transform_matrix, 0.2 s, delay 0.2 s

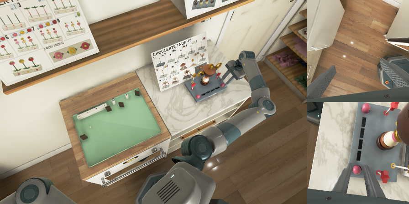R 92 -859 936, 16 17 -97, 85 -53 4, 34. L 560 553 1072, 0 0 -100, 0 -100 0, 128. Base. Camera 119 8 2063, 25 -38 -89, -85 -52 -2
right matrix: 0.508 0.847 0.158 0.092 0.830 -0.530 0.174 -0.859 0.231 0.043 -0.972 0.936; gripper: 0.034
left matrix: 1.000 -0.001 -0.002 0.560 -0.001 -1.000 0.002 0.553 -0.002 -0.002 -1.000 1.072; gripper: 0.128
base: 0.000 0.000 0.000

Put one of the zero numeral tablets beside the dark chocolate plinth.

right matrix: 0.413 0.900 0.144 0.120 0.888 -0.432 0.158 -0.773 0.204 0.062 -0.977 0.969
left matrix: 1.000 -0.001 -0.001 0.559 -0.001 -1.000 0.000 0.554 -0.001 0.000 -1.000 1.072
